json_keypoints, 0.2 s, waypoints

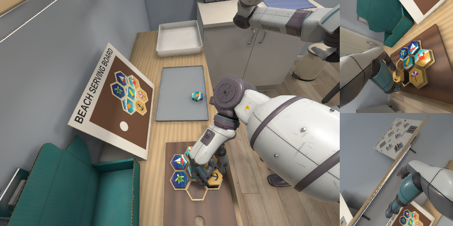R 679 -237 489, 74 67 3, 66 -74 11, 119, tips 21 -14 152, 30 130 154, 6 130 155. L 700 324 66, -24 41 -88, -86 -51 -1, 28, tips 22 -25 153, 22 -90 155, 9 -56 78. Camera 771 471 571, 10 -61 -78, -99 -2 -11
{"right": {"points": [590.3, -317.3, 485.8, 633.4, -185.5, 481.8, 725.5, -288.5, 496.5], "thumb": [21.3, -13.5, 151.9], "index": [30.0, 129.6, 153.6], "middle": [5.7, 130.2, 154.5]}, "left": {"points": [728.1, 275.1, 171.4, 679.1, 312.1, 65.6, 720.0, 336.6, 66.0], "thumb": [21.8, -24.9, 153.1], "index": [21.8, -90.3, 154.8], "middle": [8.5, -55.6, 78.3]}}

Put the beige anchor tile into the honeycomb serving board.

{"right": {"points": [590.2, -317.4, 486.0, 633.3, -185.6, 481.9, 725.5, -288.7, 496.7]}, "left": {"points": [727.8, 274.1, 161.4, 685.3, 315.0, 55.7, 713.2, 331.8, 56.0], "thumb": [21.8, -34.1, 152.2], "index": [23.1, -80.8, 153.1], "middle": [8.5, -55.6, 78.2]}}
